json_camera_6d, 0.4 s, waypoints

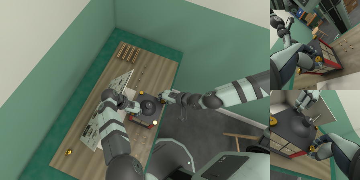R 152 60 736, -13 34 93, -80 -59 11, 21, tips 13 22 105, 20 55 106, 4 55 105, -8 36 46. L -9 117 698, -1 39 92, -100 -9 2, 21, tips 13 -21 105, 20 -54 106, 6 -54 105, -8 -36 47. Base. Camera 880, 8 -38 -92
{"right": {"position": [0.152, 0.060, 0.736], "rotation": [-0.589, 0.731, -0.346, -0.798, -0.593, 0.106], "gripper": 0.021, "thumb": [0.013, 0.022, 0.105], "index": [0.020, 0.055, 0.106], "middle": [0.004, 0.055, 0.105], "ring": [-0.008, 0.036, 0.046]}, "left": {"position": [-0.009, 0.117, 0.698], "rotation": [-0.096, 0.917, -0.388, -0.995, -0.094, 0.024], "gripper": 0.021, "thumb": [0.013, -0.021, 0.105], "index": [0.020, -0.054, 0.106], "middle": [0.006, -0.054, 0.105], "ring": [-0.008, -0.036, 0.047]}, "base": [0.000, 0.000, 0.000]}

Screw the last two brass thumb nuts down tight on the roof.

{"right": {"position": [0.151, 0.060, 0.735], "rotation": [0.219, 0.909, -0.356, -0.964, 0.146, -0.220], "gripper": 0.026, "thumb": [0.013, 0.019, 0.105], "index": [0.019, 0.059, 0.106], "middle": [0.004, 0.057, 0.105], "ring": [-0.008, 0.035, 0.049]}, "left": {"position": [-0.009, 0.117, 0.697], "rotation": [0.668, 0.708, -0.230, -0.743, 0.621, -0.248], "gripper": 0.026, "thumb": [0.014, -0.019, 0.105], "index": [0.019, -0.057, 0.106], "middle": [0.006, -0.058, 0.105], "ring": [-0.008, -0.034, 0.051]}, "base": [0.000, 0.000, 0.000]}
